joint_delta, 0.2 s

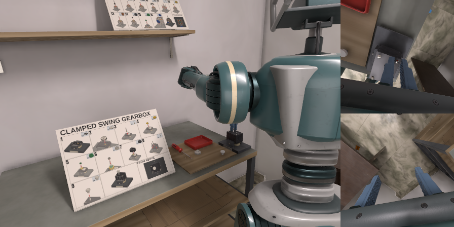R joints 118 53 -125 119 -81 72 -121, 391 -230 178, -1 0 -100, -2 100 0, 70. L joints 93 19 -111 82 -85 70 103, 504 74 97, 1 0 -100, 67 -75 1, 13. Torso joints 480. Base. Camera -549 346 530, 95 6 -30, 5 -100 -6

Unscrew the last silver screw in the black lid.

L491505512499491505203501 B500500500
